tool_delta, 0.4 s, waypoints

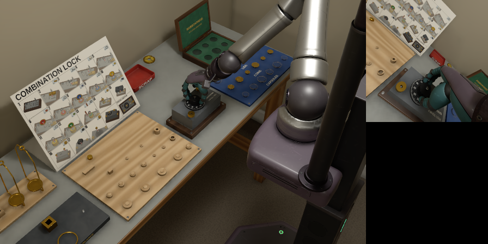R 50 1177 1275, -1 100 0, -85 -1 53, 37, tips 16 21 124, 24 73 125, 6 73 125, -10 42 58, -22 40 53. Base. Camera 1272, 0 71 70, 100 0 0

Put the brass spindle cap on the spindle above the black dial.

R500501486500500500501t500500500i499500500m500500500r500498508l500499506 B500500500
